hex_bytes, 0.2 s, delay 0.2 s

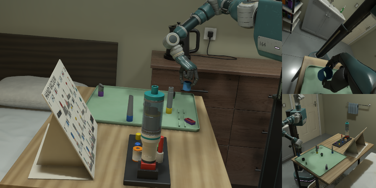R 269 528 1880, -1 100 0, 88 1 -47, 37, tips 15 21 125, 24 73 126, 7 73 125, -10 41 66, -21 39 59. Base. Camera 615, 2 31 95, 100 -7 0

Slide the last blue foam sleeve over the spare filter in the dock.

6048956B97EC8009659F2800800800800800800800800800800800800800800800800800800
